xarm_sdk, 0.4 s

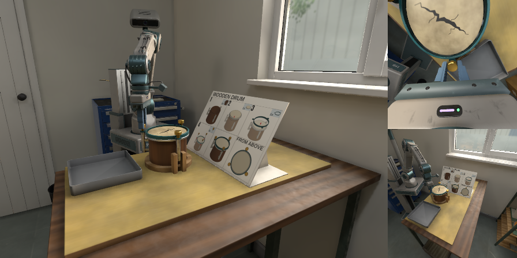R 454 -291 1035, 0 0 -100, 61 -79 0, 24. Base. Camera 1157 -790 1252, -64 72 -27, 75 66 0
arm.set_servo_cartesian([453.8, -291.0, 1035.2, 179.9, 0.1, 37.6])
arm.set_gripper_position(188)
base.move(0.0, 0.0, 0.0)

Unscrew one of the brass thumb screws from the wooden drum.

arm.set_servo_cartesian([454.4, -291.3, 1035.2, 179.9, 0.1, 85.0])
arm.set_gripper_position(103)
base.move(0.1, 0.0, 0.0)
